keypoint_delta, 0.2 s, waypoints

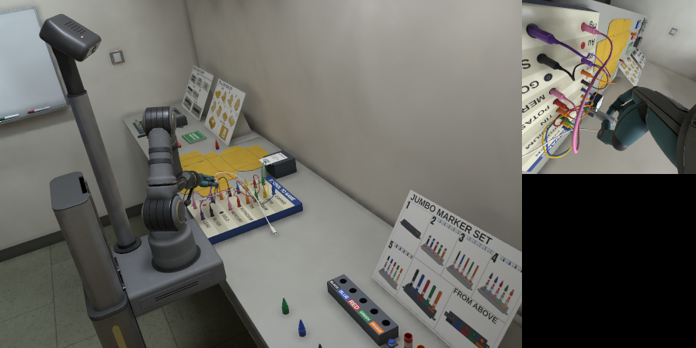R -280 807 1568, 85 46 25, -31 6 95, 2, tips 14 29 90, 16 47 91, 6 38 52. Base. Camera 981, -6 45 89, 99 14 0

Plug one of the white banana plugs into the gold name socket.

R509544506479531510481529501t502513493i502488492m500500500 B500500500
